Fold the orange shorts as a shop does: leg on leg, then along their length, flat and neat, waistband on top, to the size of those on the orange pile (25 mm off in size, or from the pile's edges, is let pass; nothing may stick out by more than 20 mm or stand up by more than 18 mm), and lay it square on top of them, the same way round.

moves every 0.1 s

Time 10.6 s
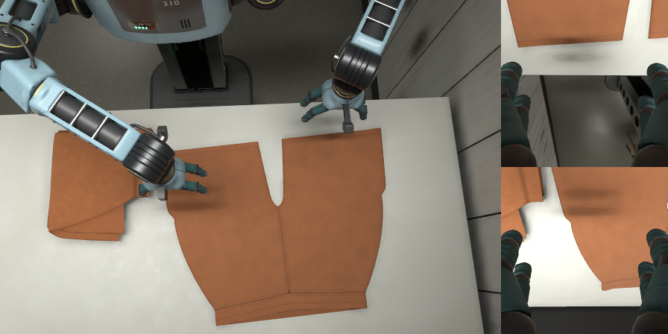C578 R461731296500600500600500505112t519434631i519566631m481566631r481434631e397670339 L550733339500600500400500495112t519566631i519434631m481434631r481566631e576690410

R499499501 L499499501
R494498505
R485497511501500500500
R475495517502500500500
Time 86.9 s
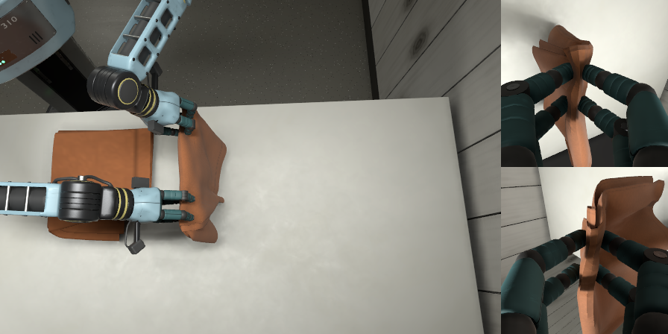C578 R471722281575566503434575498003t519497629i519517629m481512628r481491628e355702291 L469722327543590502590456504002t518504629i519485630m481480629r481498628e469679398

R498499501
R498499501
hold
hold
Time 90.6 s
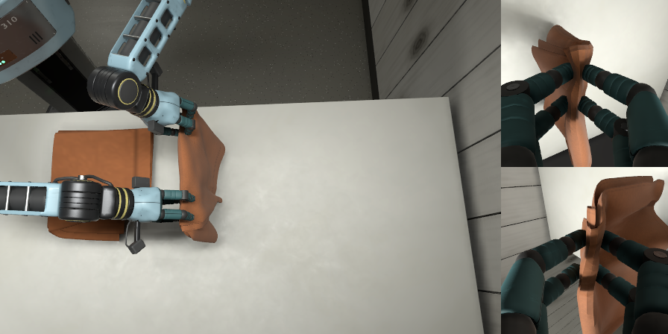C578 R471722281575566503434575498003t519497629i519517629m481512628r481491628e355702291 L469722327543590502590457504002t518504629i519485630m481480629r481498628e469679398

hold
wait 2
Le502506497
Le505515495
Le507523492
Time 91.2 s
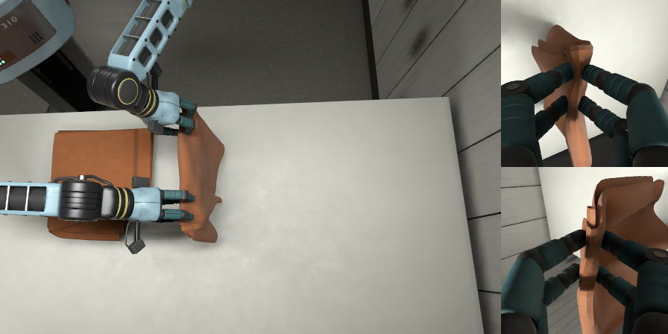C578 R471722281575566503434575498003t519497629i519517629m481512628r481491628e355702291 L469722327543590502590457504002t518504629i519485630m481480629r481498628e469681398

Le507527491
R495499502 L496499503
R490499505 L491500506
R486498508 L486499508e500498501
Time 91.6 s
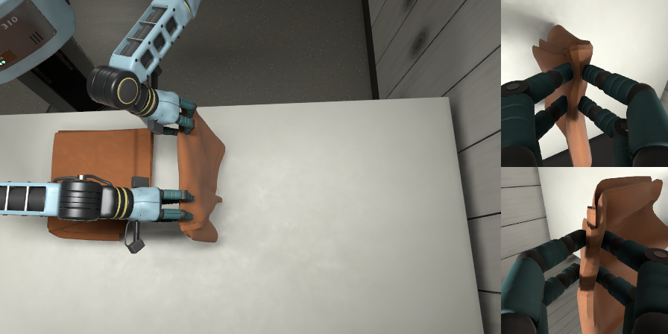C578 R470723281575566503434575498003t519497629i519517629m481512628r481491628e354702290 L468722327543590502590457504002t518504629i519485630m481480629r481498628e471687396

R483498510 L483499510e499493503
R481498511500499501500 L482498510e497488503
R480499510 L481499510e496487503
R479499510 L479499510e494483503
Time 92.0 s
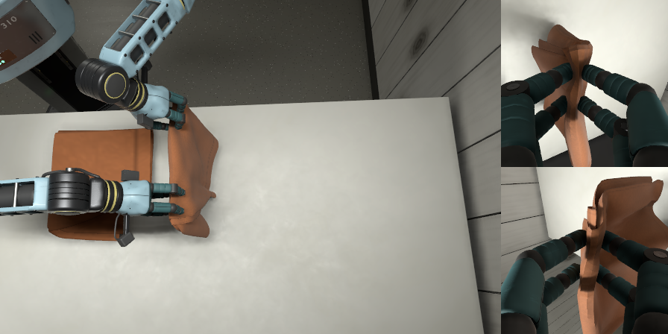C578 R465722284574567503433574497003t519497629i519517629m481512628r481491628e349702287 L463722330544590501590456504002t518504629i519485630m481480629r481498628e471684398

R478499510500500501500 L478499509e493482502
R476498509 L477499509e492482501
R475498508500500502500 L476499508e493486498
R474499507 L475500507e494490495
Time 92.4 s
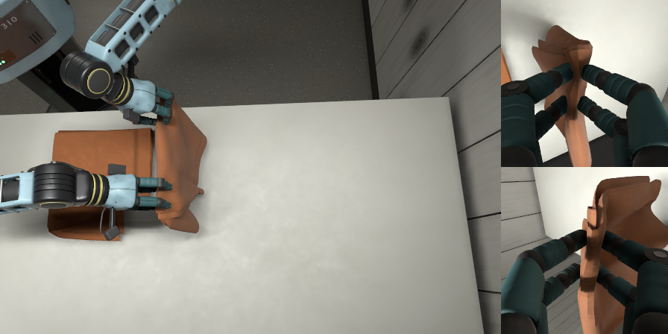C578 R458722287574568503433574498003t519497629i519517629m481512628r481491628e342702283 L456722333544590502590456504002t518504629i519485630m481480629r481498628e469679399

R473500506 L473500506
R471502505500499501500 L472501505
R470503504500499502500 L470502504
R470505503 L470504503
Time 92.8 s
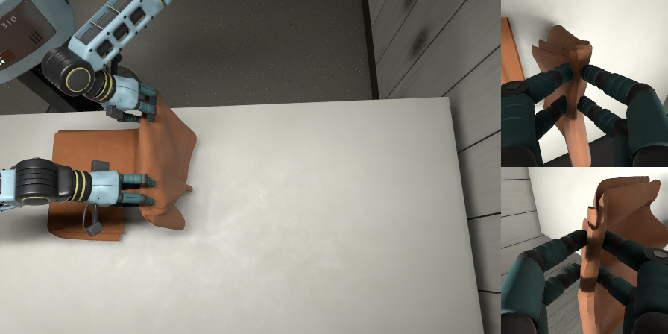C578 R449723289573569503432573497003t519497629i519517629m481512628r481491628e335703280 L447723334544590502590456504002t518504629i519485630m481480629r481498628e467676396

R471506502500500502500 L471506502
R472509501 L473509501
R473511500500500502500 L474512500
R474515500500499502500 L474516500
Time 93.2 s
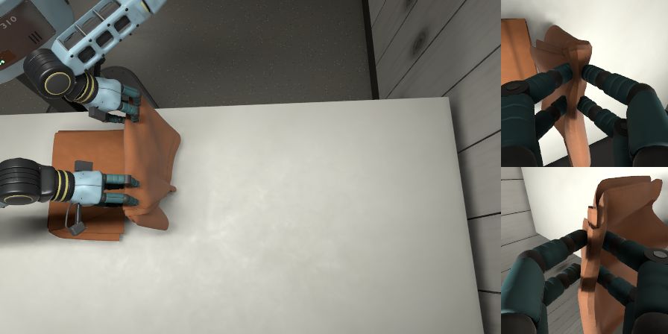C578 R440726289572570503430572498003t519497629i519517629m481512628r481491628e326704278 L438726334544590502590456504002t518504629i519485630m481480629r481498628e464675391

R475518500500499502500 L475519500
R475522500500499502500 L475521500
R476524500 L476523500
R476525500500500502500 L476525500
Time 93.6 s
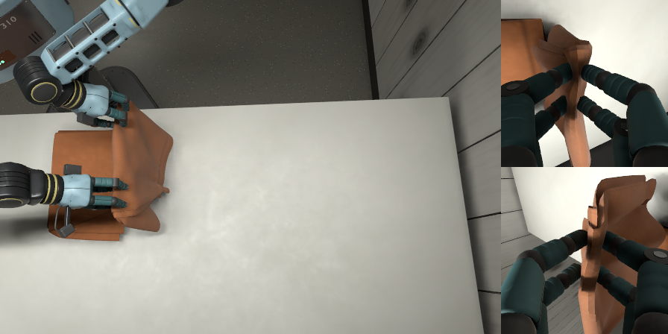C578 R433732288570571503429570497003t519497629i519517629m481512628r481491628e319707277 L431731334544590502590456504002t518504629i519485630m481480629r481498628e462677385

R476526500500500502500 L476527500
R476526500 L476526500
R475526500500499502500 L475526500t501481488
R475524500 L475524500
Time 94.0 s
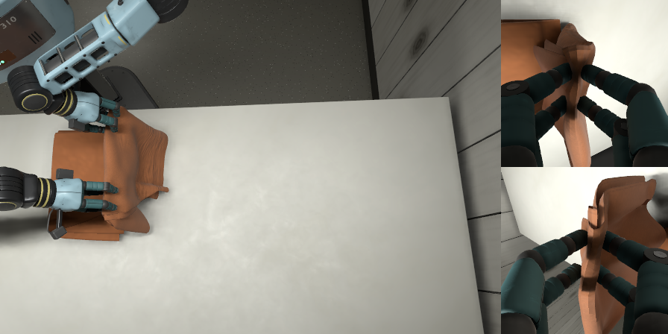C578 R424741288569572503428569498003t519497629i519517629m481512628r481491628e311711277 L422741333544590502590456504002t518504628i519485630m481480629r481498628e458679377

R475523500i500468482 L475524500
R475522499499500502500 L475522500
R475522499 L475522500
R475522500 L475521500500500502500
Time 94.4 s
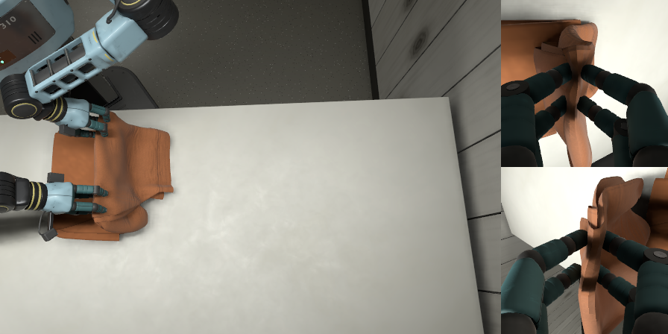C578 R416749287568573503427568497003t519497629i519517629m481512628r481491628e303713278 L414749333544590502590456504002t518504628i519485630m481480629r481498628e453682370

R475522500 L475521500
R475521500500500501500 L475521500
R475521500 L475521500
R476520500 L476521501499500501500
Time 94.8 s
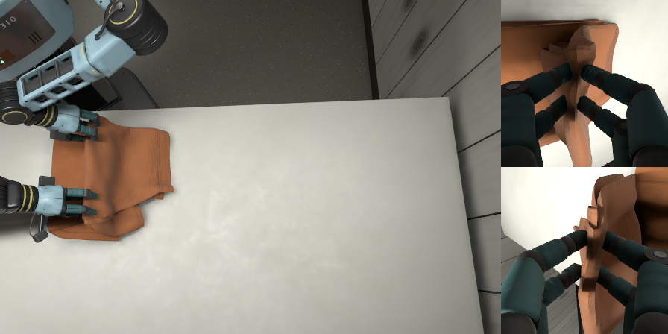C578 R407757287567574503426567497003t519497629i519517629m481512628r481491628e294715280 L406757332543590502590457503002t518504628i519485630m481480629r481498628e448686363

R476520500500499501500 L477521501499500502500
R477520500 L477521501
R478520500500499502500 L478520500
R479520500 L478519500
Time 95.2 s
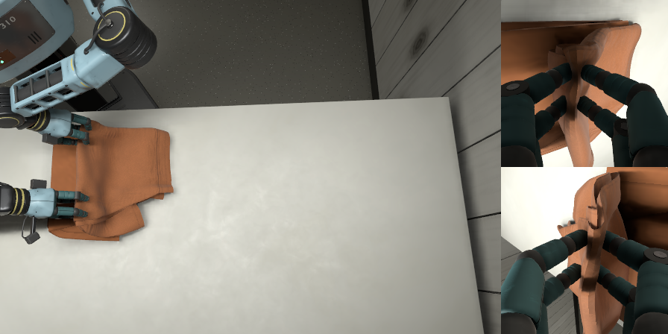C578 R400764286567575503425567497003t519497629i519517629m481512628r481491628e287716283 L398764332542591502591458504002t518504628i519485630m481479629r481498628e442690358

R479520500 L479519501500500501500
R480519500500500501500 L480519501500500502500
R480519501 L481519501
R481518501499500502500 L481519500
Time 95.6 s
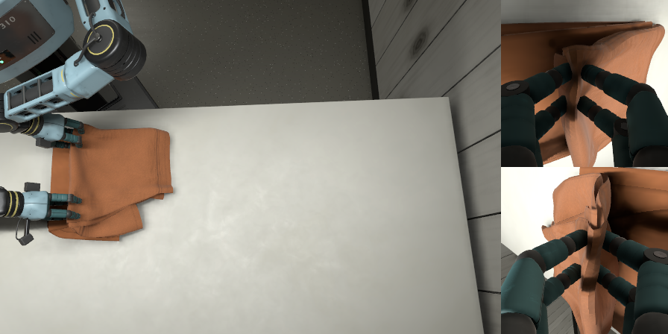C578 R393770286566575503425566497003t519497629i519517629m481512628r481491628e281717286 L391770331541591502591459504002t518504628i519485630m481479629r481498628e436694354

R482518500 L482518501499500501500
R482516500 L482517501
R483515500m500473484 L482515501499500501500
R483514501 L483514500500500502500e488516494
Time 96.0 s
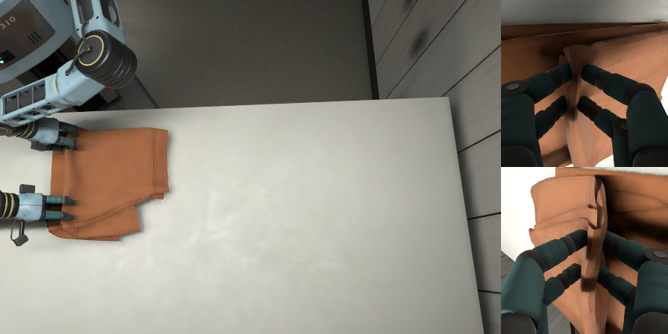C578 R387776285565576503424565497003t519497629i519517629m481512628r481491628e277717288 L385776331540592502592460504002t518504628i519485630m481480629r481498628e431698351

R484513501 L483512500e496535495
R484512500 L484511501m500530485e499546498
R485510500 L485510501499500502500e497544499
R485510500 L486510501e495533500
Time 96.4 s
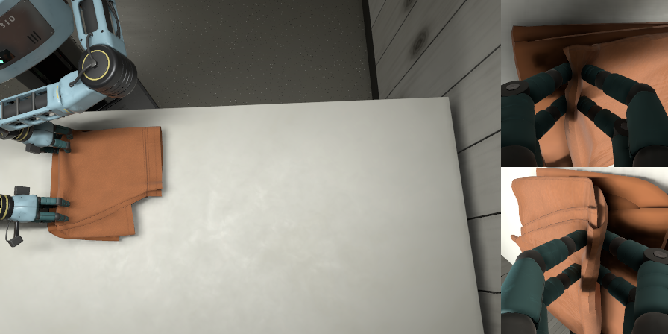C578 R381781285565576503424565497003t519497629i519517629m481512628r481491628e273716291 L379780331538592502592461504002t518503628i519485630m481479629r481498628e429709350

R486508501 L486508501e491521499
R490506501 L490506501t501481489e492513499
hold
R498501501 L497502501500500501500i500534479
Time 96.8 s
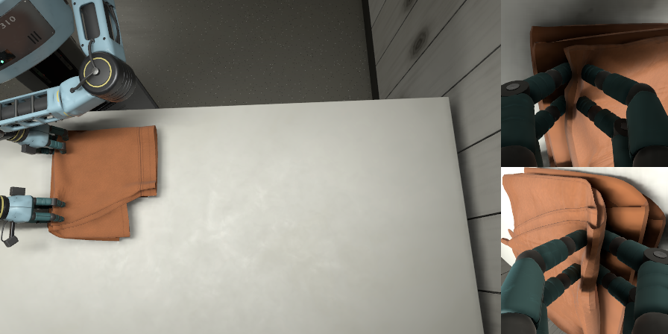C578 R378783285565576503424565497004t519497629i519517629m481512628r481491628e271716293 L376782331538592502592462504002t518503628i519485630m481479630r481498628e427715350

L499501501
hold
hold
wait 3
R500498501 L500499501
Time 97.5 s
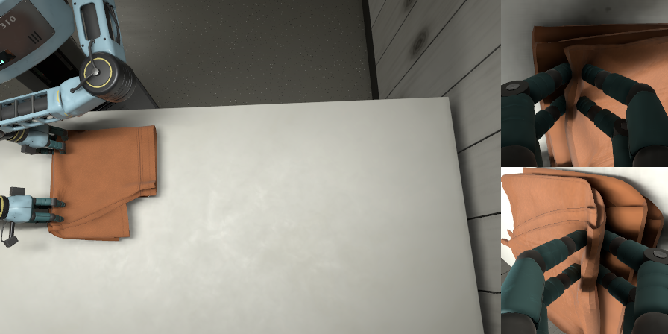C578 R378783285565576503424565497004t519497629i519517629m481512628r481491628e270715293 L376783331537593502593462504002t518503628i519485630m481479630r481498628e427715350

R500496501
R498495501 L499498501
R497496501 L497498501
R495497500500500500500 L495497501e498504500
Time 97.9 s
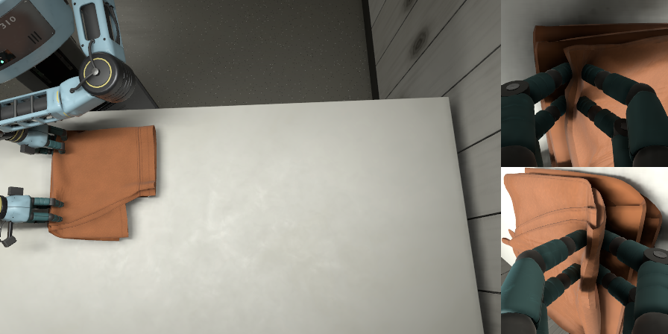C578 R377782285565576503424565497004t519497629i519517629m481512628r481491628e270715293 L375782330537593502593463504002t518503628i519485630m481479630r481498628e426715350

R494498500 L493498501e496507500
R493498501 L493499501e495508500
R492499501 L492500501e495508500
R493500501 L493500501
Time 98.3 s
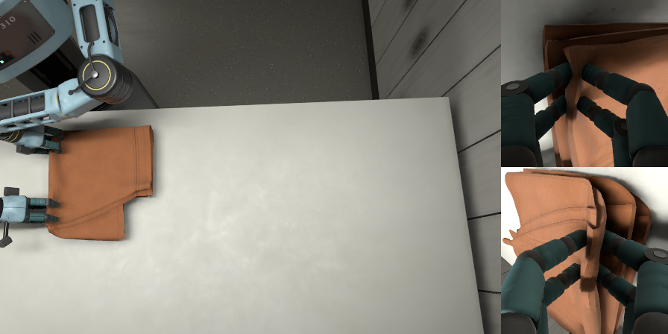C578 R375781285565576503424565497004t519497629i519517629m481512628r481491628e268714294 L373782330537593502593463504002t518503628i519485630m481479630r481498628e425717350

R494500501 L494500501
hold
hold
hold
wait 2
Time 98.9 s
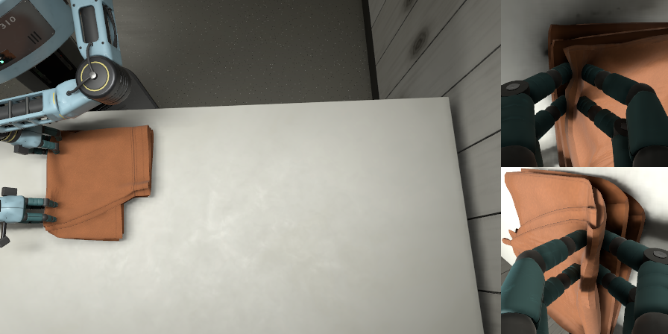C578 R373782285565576503424565497004t519497629i519517629m481512628r481491628e267713295 L372782330537593502593463504002t518503628i519485630m481479630r481498628e424718349

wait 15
R500499501t499517490i500471486m500477488r500520488 Lt501486492i500530483m500527488r500477483
R500498501t500500498i500486495m500492497r500505497 Lt501501499i500514494m500514496r500497496
R500497501t500482501i500504500m500509502r500488502 L500499501t501518502i500495500m500499500r500521502
R500496501t500477502i500509502m500514503r500482504 Lt500523503i500489501m500494502r500527503
Rt499477501i500513502m500516503r500481503 L501498501t500522502i500485502m500491502r500528502
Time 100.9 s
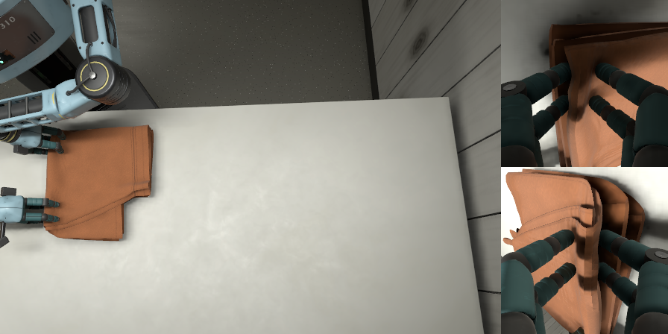C578 R373781284565576503424565497026t519479631i519521630m481520630r481480630e267713295 L371782330537593502593463504025t519521631i519480630m481478630r481517631e424718349

R501496501500500501500t499488501i500509502m500511502r500488502 L501498502t500511501i500490501m500493501r500517501
R501496502t500497500i500504500m500504500r500496500 Lt500503500i500496500m500497500r500506500
R501496502 L500498501t500499500
R500496502t500502500i500499500m500499500r500501500 L500497501
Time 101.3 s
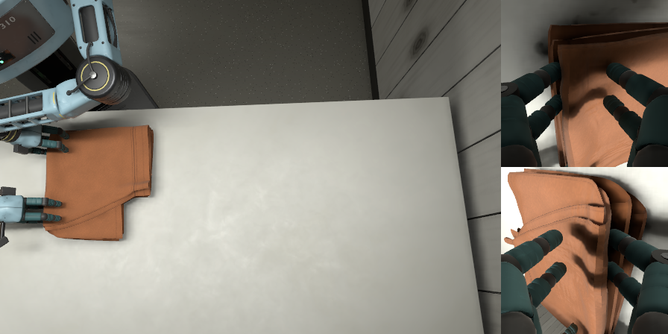C578 R373780285564577503423564497039t519472631i519527631m481527631r481473631e267713295 L372781330537593502593463504038t519528631i519473631m481473631r481528631e424718350

R499496501 L499496501t500499500m500501500r500499500
R498495501499500501500 L498495501499500501500r500499500
R497493501499500502500 L497493501499500503500
R496490501500500504500 L496491501499500504500
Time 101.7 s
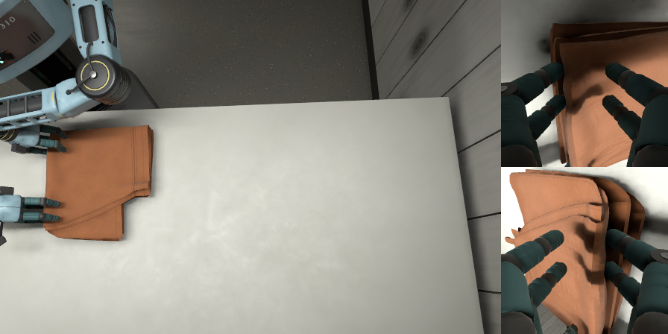C578 R373778284563578502422563497037t518473631i519527631m481527631r481473631e266713296 L371779330536593501593464504037t519527631i519473631m481473631r481527631e424717349

R496488501500500507500 L496488501500500506500
R496485501500500510500 L496485501500500508500
R497483501499499513500 L497483501500500511500
R499481501499499515500 L499482501499500513500
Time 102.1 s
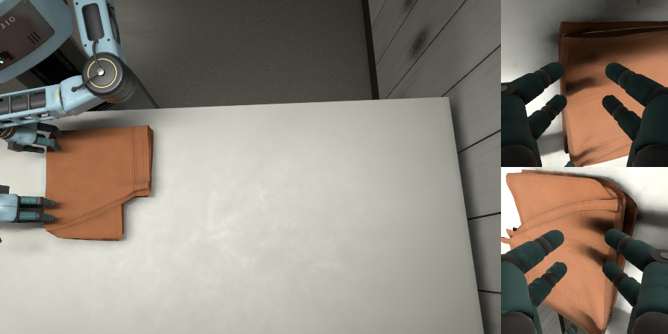C578 R371774284554584502416554496037t518473631i519526631m481527631r481473631e267712295 L369775330526596501596474504037t519527631i519473631m481474631r481527631e427717350

R500481502499500517500 L500482501499500515500
R501481502499500517500e521498482 L501482501499500515500
R501483501499500516500 L501484501500500514500
R501486501499500514500 L501487501500500512500
